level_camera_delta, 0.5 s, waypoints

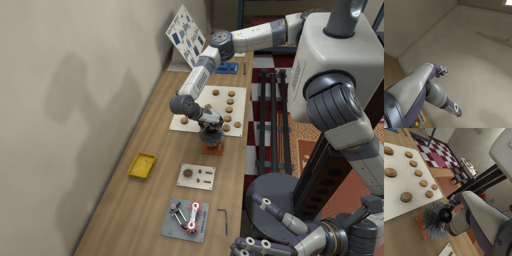R 11 763 685, 3 100 0, 93 -3 36, 38, tips 16 21 124, 23 74 125, 6 74 125, -10 40 63, -21 39 57. L 66 442 166, -86 -14 49, 42 34 84, 96, tips 15 12 123, 21 -106 124, 4 -106 125, -13 -107 122, -28 -104 102. Base. Camera 890, -7 74 67, 100 9 0

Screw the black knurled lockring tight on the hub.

R501501501501584501486t500511498i500492499m500495499r500500495l500500496 L500500501 B500500500
